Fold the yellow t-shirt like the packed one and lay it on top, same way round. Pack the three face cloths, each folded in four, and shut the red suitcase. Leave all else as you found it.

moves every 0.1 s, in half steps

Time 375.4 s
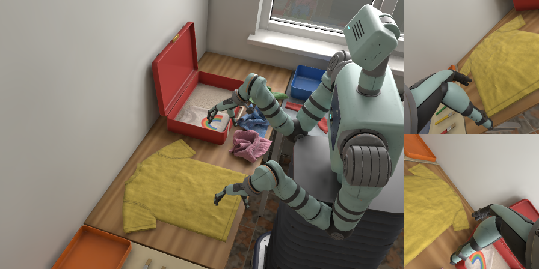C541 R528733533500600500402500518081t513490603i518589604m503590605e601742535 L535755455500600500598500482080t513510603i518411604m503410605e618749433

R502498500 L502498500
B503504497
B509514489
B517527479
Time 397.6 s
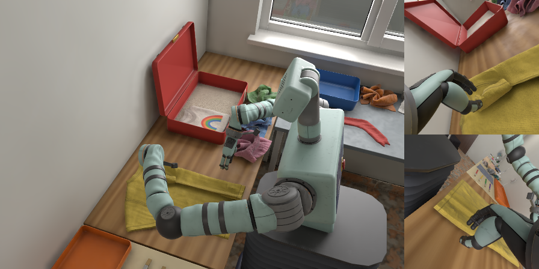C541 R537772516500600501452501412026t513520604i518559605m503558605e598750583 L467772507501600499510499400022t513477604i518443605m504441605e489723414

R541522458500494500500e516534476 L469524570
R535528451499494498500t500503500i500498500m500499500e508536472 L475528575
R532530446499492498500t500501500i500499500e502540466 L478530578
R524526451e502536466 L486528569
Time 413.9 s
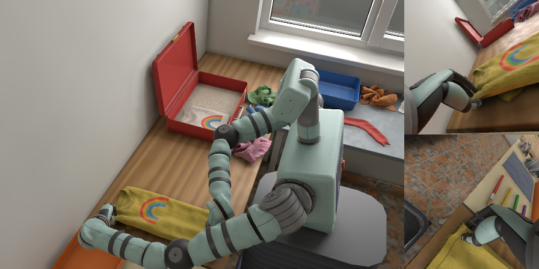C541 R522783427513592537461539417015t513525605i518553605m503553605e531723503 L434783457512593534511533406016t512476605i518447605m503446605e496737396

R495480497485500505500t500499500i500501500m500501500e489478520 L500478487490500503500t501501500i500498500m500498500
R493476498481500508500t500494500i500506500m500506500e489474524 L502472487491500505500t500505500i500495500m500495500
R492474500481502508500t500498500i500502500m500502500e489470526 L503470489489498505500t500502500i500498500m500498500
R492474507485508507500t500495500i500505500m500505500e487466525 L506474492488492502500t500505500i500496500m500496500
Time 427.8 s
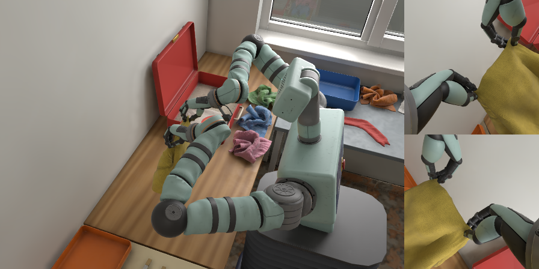C541 R496712512469594511406468509002t512534603i518548605m503549605e556675576 L485712479469594510579532448000t512459602i520452606m504458603e489691394

R509496522 L509496522
hold
hold
hold
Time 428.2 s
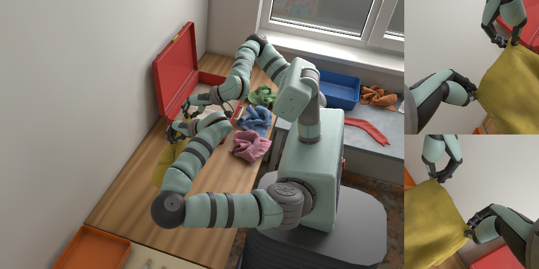C541 R497711515468594511406467509002t512534603i518548605m503549605e558676578 L486711482468594511579532448000t512459602i520452606m505458603e488691398

hold
hold
L504498499
hold
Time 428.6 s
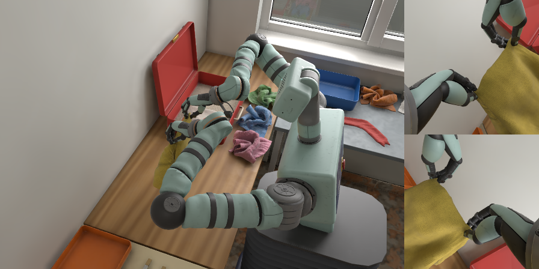C541 R497711515468594511406467509002t512534603i518548605m503549605e558676578 L486711482468594511579533448000t512459602i520452606m505458603e488691398

L501498497
hold
hold
hold
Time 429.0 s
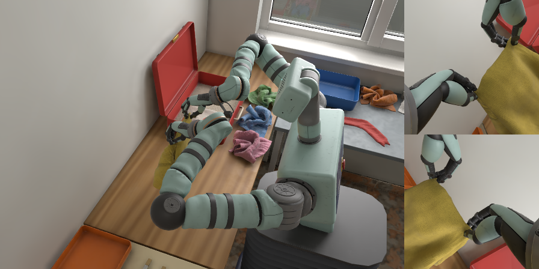C541 R497711515468594511406467509002t512534603i518548605m503549605e558676578 L485712482468594511579533448000t512459602i520452606m505458603e488691397

hold
hold
hold
hold
hold
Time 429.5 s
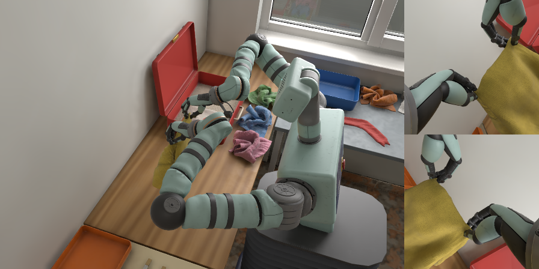C541 R497711515468594511406467509002t512534603i518548605m503549605e558676578 L485712482468594511579533448000t512459602i520452606m505458603e488691397

hold
hold
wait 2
B494498500
B482494500
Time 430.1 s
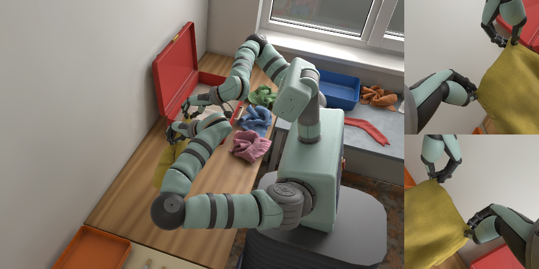C541 R497712515469594511406468509002t512534603i518548605m503549605e559676578 L486712482469594511579532448000t512459602i520452606m505458603e489691397

B468489501
B458485501
R516490499 B455484501
B459485500
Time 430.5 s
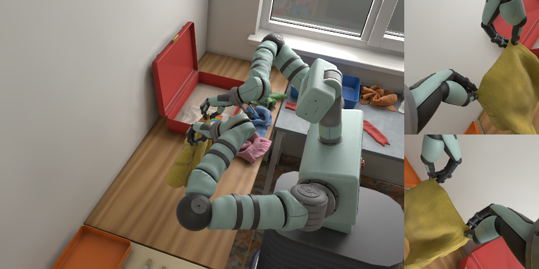C541 R517711514468594511406467509002t512534603i518548605m503549605e577675578 L505711481468594511579533448000t512459602i520452606m505458603e507690397

R492502500500500500500 B470489500
B486495500
hold
hold
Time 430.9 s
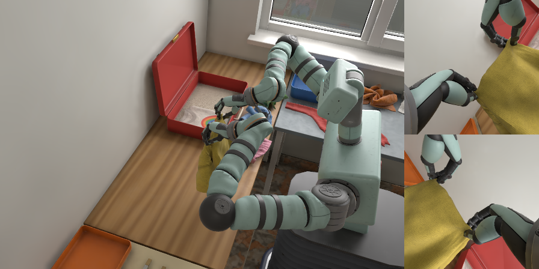C541 R525711514468594511406467509002t512534603i518548605m503549605e585676578 L513712482468594511579533448000t512459602i520452606m505458603e516692397

R499498498
hold
hold
hold
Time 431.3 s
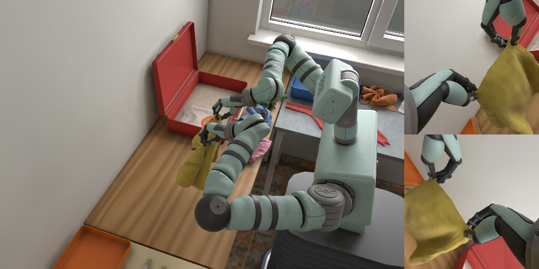C541 R524711514468594511406467509002t512534603i518548605m503549605e585675578 L513711481468594511579533448000t512459602i520452606m505458603e515691397

hold
hold
hold
hold
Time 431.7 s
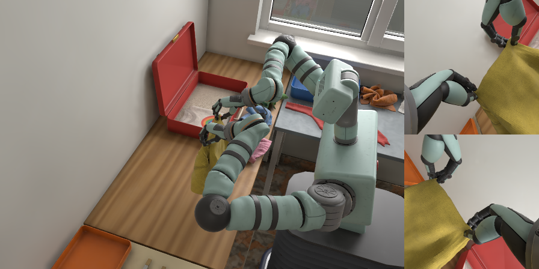C541 R524712514468594511406467509002t512534603i518548605m503549605e585676578 L512712481468594511579532448000t512459602i520452606m505458603e515691397

hold
hold
R511502496499500496500 L511502496499500496500
R523508493498500492500 L523508493498500492500
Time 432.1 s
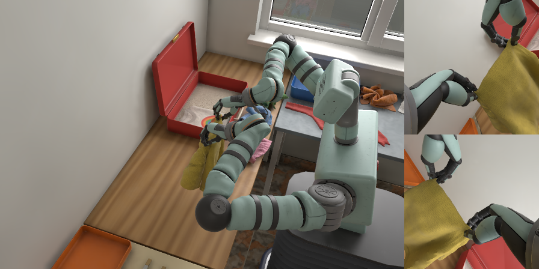C541 R525712514469594511406468509002t512534603i518548605m503549605e585675578 L513712481470595510580531448000t512459602i520452606m505458603e515691397

R534514488496500489500 L534512489496500489500
R541518485495500485500 L542518487495500485500
R541522485495500483500 L541522485495500485500
R540526486493502483500 L541524485493500483500
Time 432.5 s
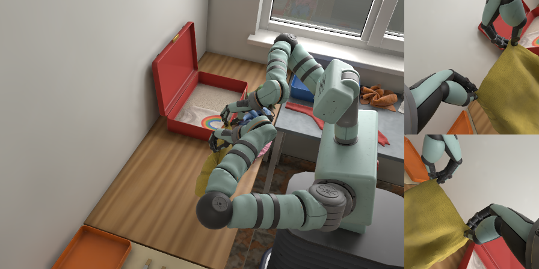C541 R533717511479598508403478510002t512534603i518548605m503549605e585674578 L522717478479597508582522447000t512459602i520452606m505458603e516688397

R540528486493502483500 L538526488493500483500
R540530486495500483500 L538528488495500485500
R538532486495500483500 L540532486495500485500
R540534486495500485500 L540534486495500483500
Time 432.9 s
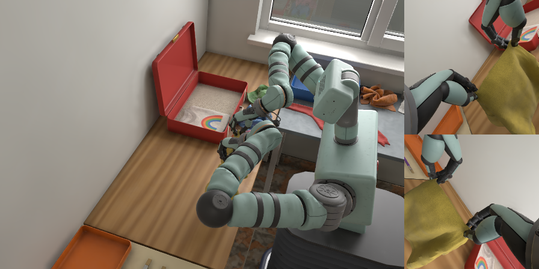C541 R542724508492600503401491511002t512534603i518547605m503549605e584674577 L530724475491600503584509447000t512459602i520452606m505458603e516687397

R536536487495500485500 L536538489495500483500e494534506
R530538489495500485500 L531540491493500485500e486580517
R519540494494500487500 L519540494494500487500e489584512
R506540498495500491500t505529485 L506540498497500490500e498562501
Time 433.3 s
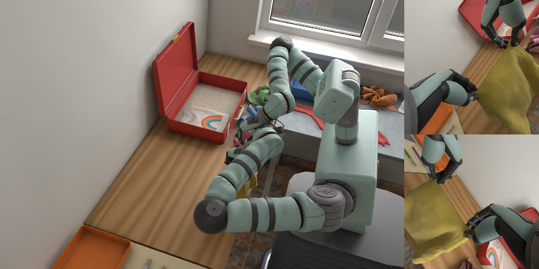C541 R548733506502600499401502512002t512533603i518547605m503549605e582678577 L537733473503600499584497447000t512459602i520452606m505458603e514699400

R496540501498500494500 L496540501498500494500e502552493
R489540504 L489540504e504556493
R480540508t505529484i498480490m501489495 L479540506e506562492
R472540511 L472540511
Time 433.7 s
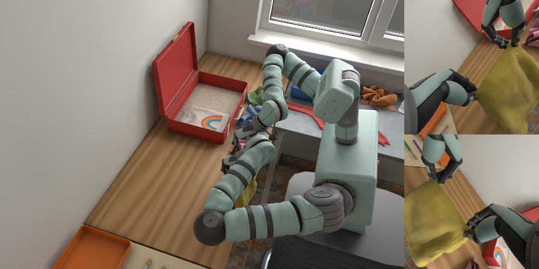C541 R545743507505600498401505512002t512533604i518547605m503549605e580686578 L534743474505600498584494447000t512459602i520452606m505458603e515711399

R468540512 L468540512
R466540512 L466540511
R466540512 L466538511
R464536513 L466536512
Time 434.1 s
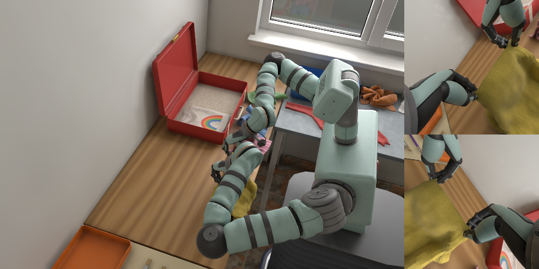C541 R537753509506600498401506512002t512533604i518547605m504549605e579696579 L526753477506600498584494447000t512459602i520452606m505458603e517723397

R464534513 L466536512
R468534512501500504500 L466534512501500504500
R468532512 L466530512
R466530512501500504500 L466530512501500504500
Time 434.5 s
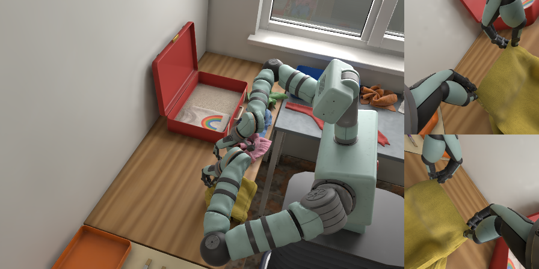C541 R529761512504600499401504512002t512533604i518547605m504549605e579703579 L518761480505600498584495447000t512459602i520452606m505458603e520731396

R464528513 L466530512502500506500
R464528513501500504500 L464528513
R462528514 L462526514503500503500
R460528514501500504500 L460526512
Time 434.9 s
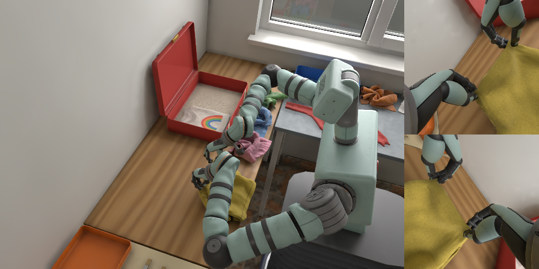C541 R521768516503600500401503512002t512533604i518547605m504549605e578708578 L509768483502600499585498447000t512459602i520452606m505458603e522736397

R462526512 L460526512501500504500
R462524514501500504500 L460524514
R460522514 L461522516
R460522514 L460520514
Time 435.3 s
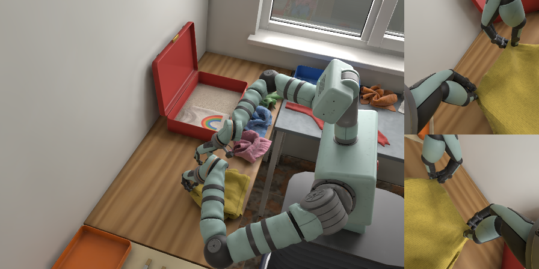C541 R511775519501600500401501512002t512533604i518547605m504549605e577713576 L500775486501600499585499447000t512459602i520452606m505458603e523738399

R459520515 L460518514
R459520515 L459518515
R459518515 L457518515
R460516514 L459518515
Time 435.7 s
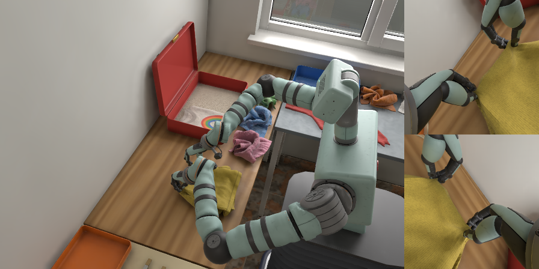C541 R501780522501600500401501512002t512533604i518547605m504549605e574717573 L490780490501600499584499447000t512459602i520452606m505458603e523739404

R466512512 L467512510
R477508507 L477506507
R489500504 L489502504
R498496501 L498498501501500502500
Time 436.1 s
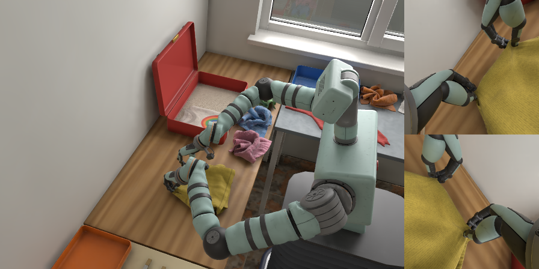C541 R496782524501600500401501512002t512533604i518547605m504549605e573718570 L484782492501600499585499447000t512459602i520452606m505458603e522739407

hold
R502498499501500502500
R502498499
hold
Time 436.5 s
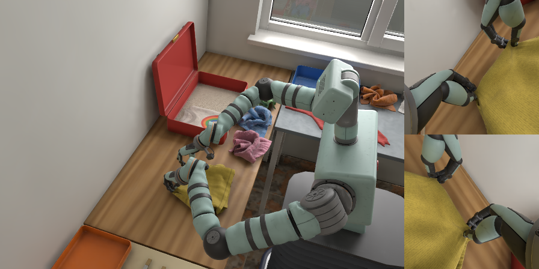C541 R496782524500600500401500512002t512533604i518547605m504549605e573719570 L484782492500600500585500447000t512459602i520452606m505458603e523739407

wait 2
R500496500t504527486i498481491 L500496500t504479488i497521490m500505497
R498496501t502515494i498490496m500494498 L498496501t502490495i497513495m500501499
R498496501t501501499i499499499m500499499 L497496503t501506501i498502499m500494501
R498494501t501496501i500502500m500501500 L499494502t501510503i499500500m499495502
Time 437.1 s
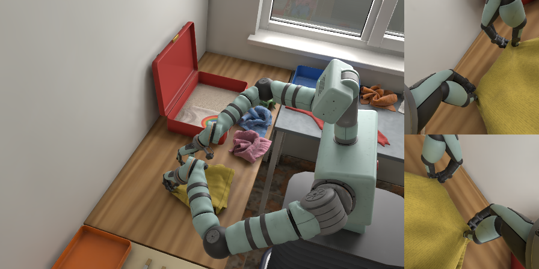C541 R495782524500600500401500512004t512532604i517548605m503549605e572719570 L483782492500600500585500447000t512461603i518452606m504456604e522739407

R498492501t501492501i501505500m500504500 L500492500t502516502i500495499m499491501
R500490500500498500500t501494500m500503500 L499490498501502502500t501512502i500498499m499496501
R504484501500494500500t500492500i500507500m500506500 L503484497500506500500t501510500i500493499m500493500
R509476501500490500500t500498500i500502500m500502500 L507476496500510500500t500502500i500498500m500498500
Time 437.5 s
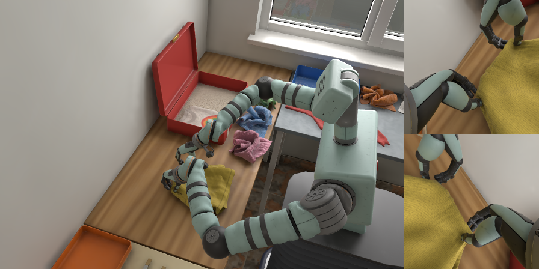C541 R495780525500600500400500508017t513525604i518554605m503553605e573717571 L483780492500600500583500444015t513475605i518448605m504448605e522738407

R511466501500486500500t500495500i500505500m500505500 L508466491500512500500t500505500i500493501m500493501
R515460502500486500500t500498500i500502500m500503500 L511460488500514500500t500501500i500497501m500497501
R523462501500482500500t500495500i500505500m500505500 L516462485500520500500t500505500i500494500m500493500
R532466501500474500500t500498500i500502500m500502500 L523466480500526500500t500501500i500499500m500498500
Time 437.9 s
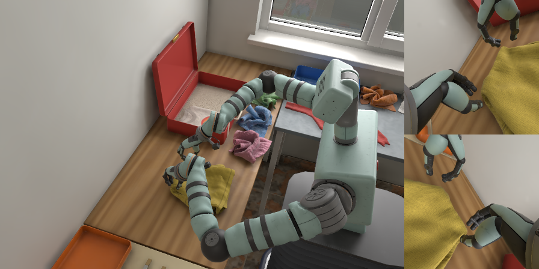C541 R499772525500600500400500495024t513521605i518558605m503558605e576713575 L486772489499600500574500433023t513478605i518442605m504443605e521734402

R548470500500470500500t500496500i500504500m500504500 L537470472500530500500t500505500i500496500m500495500
R564472497500468500500t500498500i500502500m500502500e538474536 L552470465502532499500t500502500i500499500m500499500
R577474493499468498500t500496500i500504500m500504500 L565474459499532498500t500505500i500496500m500496500
R583478491499468498500t500498500i500502500m500502500 L571478457499532498500t500502500i500499500m500499500
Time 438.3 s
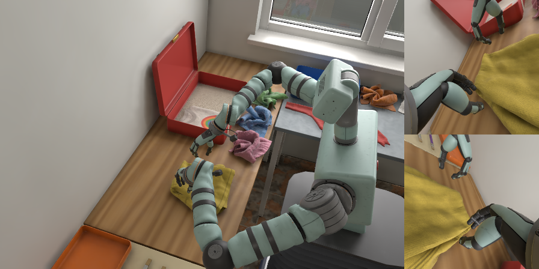C541 R513767524499600501404500471031t513518604i518561605m503561605e584707583 L498767481499600500556501417030t513482605i518440605m504439605e522731390

R581486492499466498500t500496500i500503500m500503500 L569486460499534498500t500504500i500496500m500496500
R574492490499466498500t500498500 L567492465499534498500t500502500i500498500m500498500
R567498488499468498500t500497500i500502500m500502500 L561498469499532498500t500503500i500497500m500497500
R565504488499468498500i500502500m500502500 L558502472499532498500
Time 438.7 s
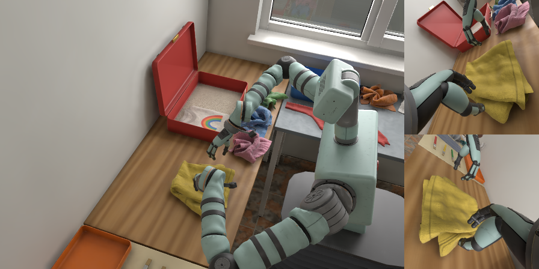C541 R529766522499600500415500448036t513515604i518564605m503564605e594704589 L512766474499600500534501406035t513485605i518437605m504436605e525729379

R565508486499466498500t500498500 L559508474499534498500t500502500i500498500m500498500
R560512486499468498500t500498500i500502500m500502500 L558512476499532498500t500502500i500498500
R548512487499474498500i500501500 L547512481499526498500
R533510492499482498500 L534510488500520500500m500499500
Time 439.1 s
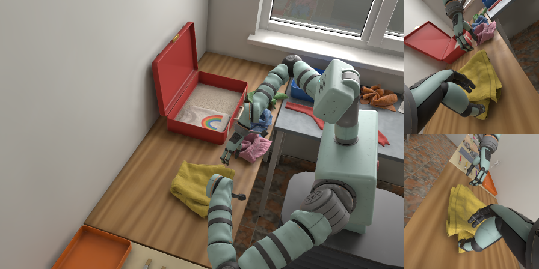C541 R540769520500600500428500431040t512513604i518565605m503566605e600704592 L523769469500600500512500401039t512486605i518435605m503435606e528729373

R517506495499490498500 L517506493500510500500
R506500498
hold
L502496499
hold
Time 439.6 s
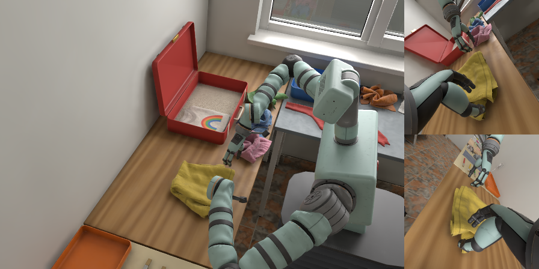C541 R542769519500600500430500429040t512513604i518565605m503566605e600704592 L524769469500600500510500400039t512487605i518435605m503434606e529729372

R503498495501492502500 L504498501500508500500
R501502491501484502500t500499500i500501500m500501500 L507502504500516500500t500501500i500499500m500499500
R501510489500476500500 L508508506500524500500
R500516487500470500500t500498500i500502500 L508516506500530500500t500502500i500498500m500498500
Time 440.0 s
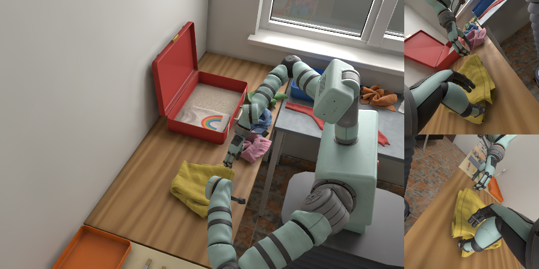C541 R542771518500600500439500421041t512513604i518566605m503567605e599705591 L525771469500600500498500400040t512487605i518434605m503434606e529729373

R498522488500468500500m500501500 L511522507500532500500
R501528489500468500500e476514489 L511528507500532500500
R501536491500478500500 L508536506500522500500
R500540494500490500500 L507540504500510500500
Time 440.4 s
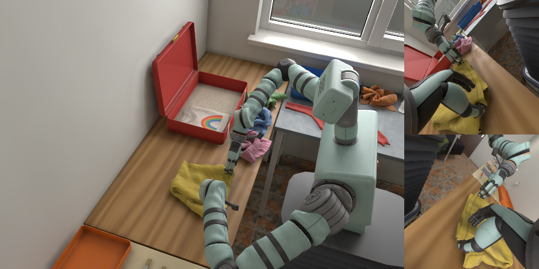C541 R541778516500600500457500410043t512511604i518567605m503567605e594708589 L526778471500600500477500403043t512488605i518433605m503432606e528734377

R500536494500496500500 L507536502
R501528496 L507530502
R501516498 L502516501
hold
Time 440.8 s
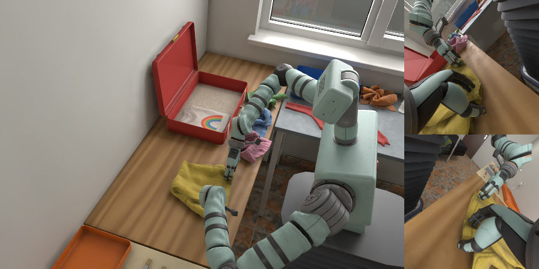C541 R541785515500600500459500409043t512511604i518567605m503567605e593713588 L527785472500600500475500403043t512489605i518433605m503432606e530738378

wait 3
Rt500501500m500499500 Lt500499500m500501500
Rt501506500i500497500m500498500 Lt501494500i500503500m500502500
Rt500503500m500497500 Lt500497500m500503500
Rt501505500i500497500 Lt500494499i500504499m500502499
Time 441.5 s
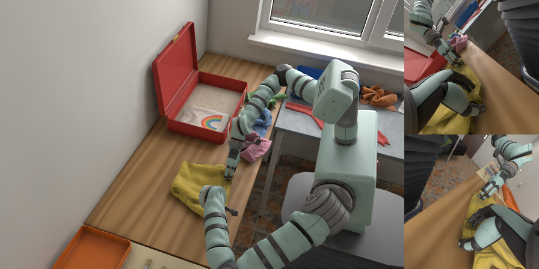C541 R541785515500600500459500409038t513515605i518565605m503566605e593713588 L527785472500600500475500403038t513485605i518435605m503434606e530738378

Rt501515497i499490498m500494498 Lt501485497i499510498m500506498
Rt500502500i500498500m500499500 Lt500497500i500502500m500502500
Rt500508498i500494499m500496499 Lt501491499i500506500m500504500
Rt500508498i500494499m500495499 Lt499508501i500496501m500499501
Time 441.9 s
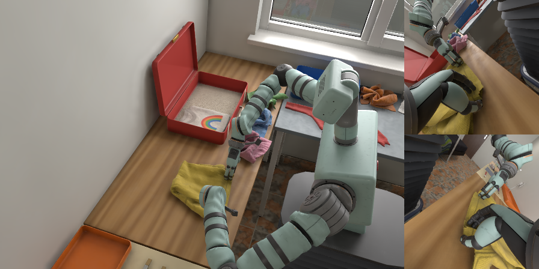C541 R541785515500600500459500409027t513521604i518560605m503563605e593713588 L527785472500600500475500403026t513478604i518440605m503438605e530738378

Rm500495499 Lt500504501i500500501m500502501
Rm500496500 Lt499500500i500501500m500501500
Rt500505499i500496500m500496500 Lt501491498i500506499m500503499
Rt500505500i500496500m500496500 Lt501483496i500511497m500505498
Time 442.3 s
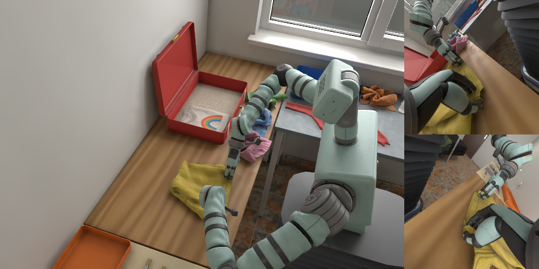C541 R541785515500600500459500409012t513530602i517553603m503557604e593713588 L527785472500600500475500403024t513478604i518442605m504439605e530738378

Rt501507498i500494499m500495499 Lt502478493i500514496m500508498
Rt501511497i500491498m500494499 Lt503476490i499516494m500509497
Rt501512495i500491497m500493498 Lt502482492i499512496m500508498
Rt501510496 Lt502484493i499512496m500506499
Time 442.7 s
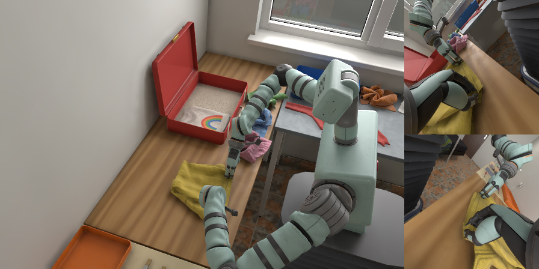C541 R541785515500600500459500409003t514536601i518550604m503552604e593713588 L527785472500600500475500403001t513463600i517451603m503448602e530738378

Rt502514494i499488496m500494498 Lt502484492i500513495m500505499
Rt502516493i499487495m501493498 Lt503482491i500515494m500506499
Rt502518492i499485494m501492498 Lt503482490i500516493m500506498
Rt503520490i499483493m501491497 Lt503481490i499517493m500506498
Rt503521489i499482492
